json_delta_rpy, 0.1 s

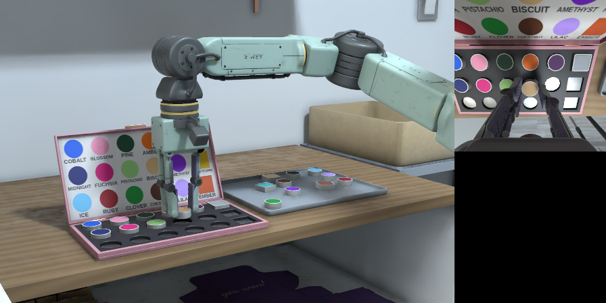R 593 350 46, 1 0 -100, -3 -100 0, 30. Base. Camera -332 812 345, 84 -50 -20, -52 -86 -1

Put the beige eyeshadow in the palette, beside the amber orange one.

{"arm": {"position": {"x": -0.6, "y": -0.5, "z": -4.2}, "grip": 0.23}}
